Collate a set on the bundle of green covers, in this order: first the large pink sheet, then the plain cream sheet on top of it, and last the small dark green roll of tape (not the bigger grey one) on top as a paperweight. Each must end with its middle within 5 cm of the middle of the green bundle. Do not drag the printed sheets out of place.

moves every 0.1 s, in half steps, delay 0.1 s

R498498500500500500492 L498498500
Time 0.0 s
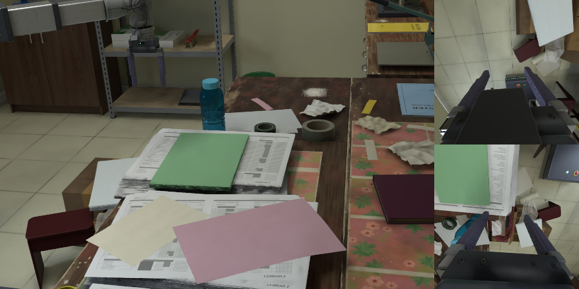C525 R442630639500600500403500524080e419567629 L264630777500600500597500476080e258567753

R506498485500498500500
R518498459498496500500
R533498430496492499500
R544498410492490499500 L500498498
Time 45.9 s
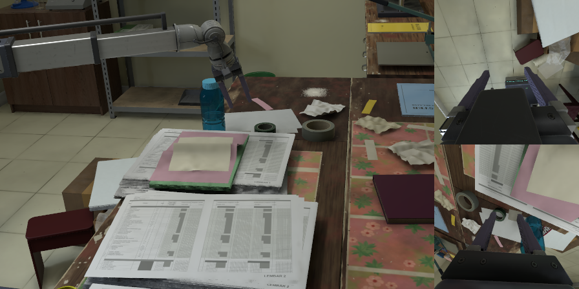C525 R511646634528593523404527507047e468588613 L264650778500600500597500476080e258588753

R525490528514536502500
R525490528514536502500
R527490528514534502500
R525490528514534502500
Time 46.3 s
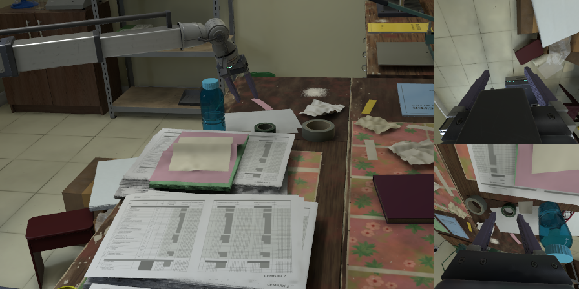C525 R517645640533591525409524535047e471588618 L264650778500600500597500476080e258588753

R525490526514536502500
R525490526514536502500
R527490526514534502500
R527490528514534502500
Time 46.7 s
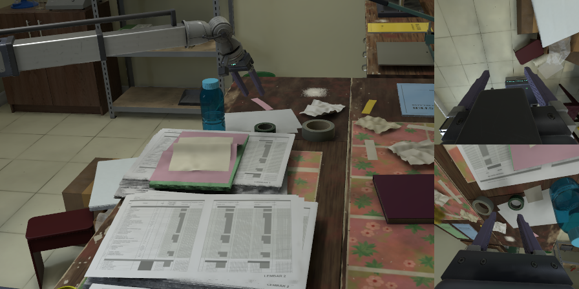C525 R523644645538589525421518559047e474588623 L264650778500600500597500476080e258588753

R525490528514536502500
R525490526514536502500
R525492526512536502500
R525492526514536502500 L498498498
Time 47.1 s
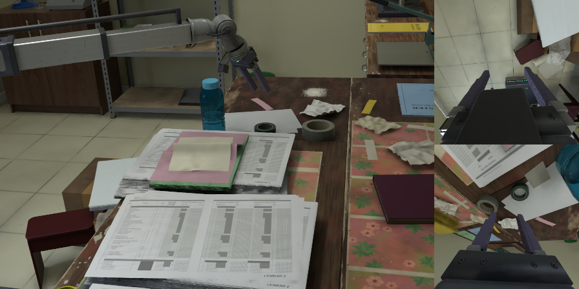C525 R529643651543587523438509578047e477588628 L264650778500600500597500476080e258588753

R525490526514534502500
R519492519512528500500
R514492514508520501500
R505494507504510499500
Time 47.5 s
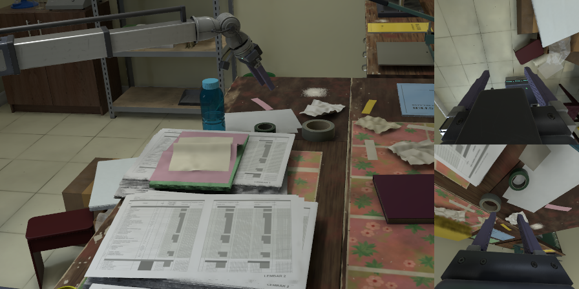C525 R534642656547586521458501591047e480588634 L264650777500600500597500476080e258588753

R501496504
R498496500500500500500
hold
hold
hold
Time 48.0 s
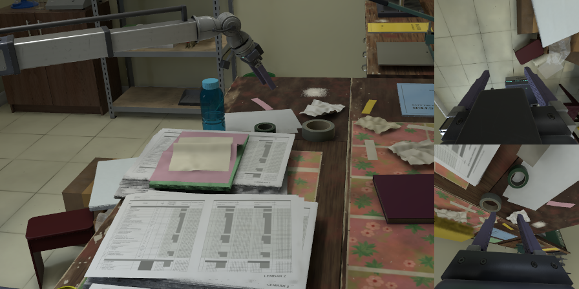C525 R534642657547586521460500592047e481588636 L264650777500600500597500476080e258588753

hold
R498504500e500508500 L498506500e500508500
R498516500e500520500 L498518500e500520500
R498532500e500534502 L498534500e500534500
R498544500e502542502 L498546498e500542500
R498556498e507548503 L498558498e500548500
